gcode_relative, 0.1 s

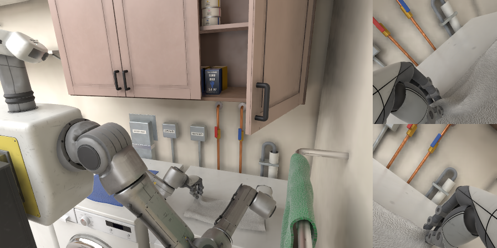R 611 -577 54, 46 2 -89, 89 3 46, 0, tips 17 40 135, 28 54 136, 7 56 136, -11 51 131. L 593 -276 37, 18 -4 -98, -96 22 -19, 3, tips 18 -44 132, 24 -63 135, 7 -63 135, -11 -59 132. Camera -328 -644 754, 87 38 -32, 39 -92 -5

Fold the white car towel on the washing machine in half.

T1 G91 G1 X0.0 Y0.0 Z0.0 A0.5 B-0.8 C0.0 S0.0
T2 G91 G1 X0.0 Y0.0 Z0.0 A0.0 B0.0 C0.0 S0.0
